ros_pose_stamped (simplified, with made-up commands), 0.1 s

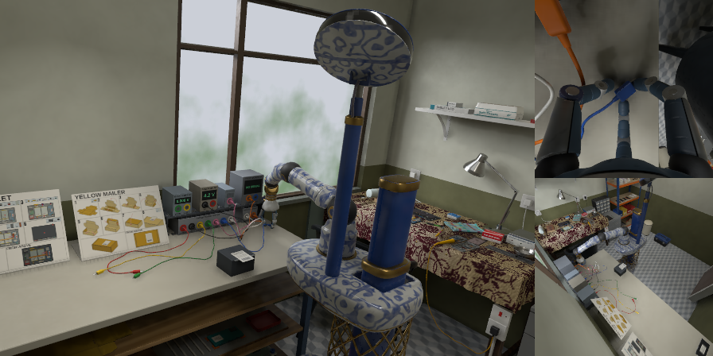R 672 -163 16, 2 -8 -100, -67 -74 5, 34, tips 0 -24 146, 22 13 147, -22 12 146. Base. Camera -876 1141 818, 75 -61 -26, -61 -79 9
pose: {position: {x: 0.6716, y: -0.1625, z: 0.0158}, orientation: {x: 0.932, y: -0.359, z: 0.023, w: 0.035}}
gripper: {position: 0.0337}
thumb: {thumb_x: 0.0000, thumb_y: -0.0242, thumb_z: 0.1463}
index: {index_x: 0.0219, index_y: 0.0126, index_z: 0.1468}
middle: {middle_x: -0.0217, middle_y: 0.0124, middle_z: 0.1462}
base: {forward: 0.0000, left: 0.0000, turn_left: 0.000}

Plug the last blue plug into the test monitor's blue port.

pose: {position: {x: 0.6715, y: -0.1626, z: 0.0135}, orientation: {x: 0.932, y: -0.359, z: 0.023, w: 0.035}}
gripper: {position: 0.0246}
thumb: {thumb_x: 0.0000, thumb_y: -0.0204, thumb_z: 0.1472}
index: {index_x: 0.0171, index_y: 0.0097, index_z: 0.1468}
middle: {middle_x: -0.0177, middle_y: 0.0104, middle_z: 0.1472}
base: {forward: 0.0002, left: 0.0000, turn_left: 0.000}
